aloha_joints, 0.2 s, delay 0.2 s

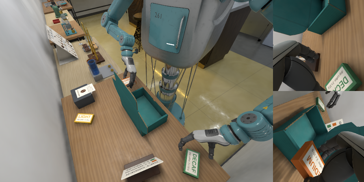R joints 29 43 -74 127 9 -56 3, 332 -84 141, 41 -14 -90, 30 95 0, 59, tips 15 14 125, 21 94 127, 4 82 125. L joints 3 68 -37 92 -71 20 86, 387 386 82, 38 12 -92, -42 91 -6, 96, tips 15 11 124, 21 -104 124, 4 -105 125. Torso joints 451. Base. Camera 635 351 631, -43 -51 -74, -71 70 -7
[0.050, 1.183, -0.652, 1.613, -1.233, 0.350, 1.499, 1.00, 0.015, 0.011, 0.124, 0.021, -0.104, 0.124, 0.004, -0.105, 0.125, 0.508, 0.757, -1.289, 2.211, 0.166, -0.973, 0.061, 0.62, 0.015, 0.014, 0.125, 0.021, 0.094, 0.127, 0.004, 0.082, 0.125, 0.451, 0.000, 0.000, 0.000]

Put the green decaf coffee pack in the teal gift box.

[0.102, 1.193, -0.711, 1.614, -1.344, 0.321, 1.558, 1.00, 0.015, 0.011, 0.123, 0.021, -0.104, 0.125, 0.004, -0.104, 0.125, 0.557, 0.408, -1.335, 1.958, 0.146, -1.045, 0.010, 0.46, 0.014, 0.022, 0.124, 0.021, 0.094, 0.127, 0.004, 0.075, 0.124, 0.451, 0.000, 0.000, 0.000]
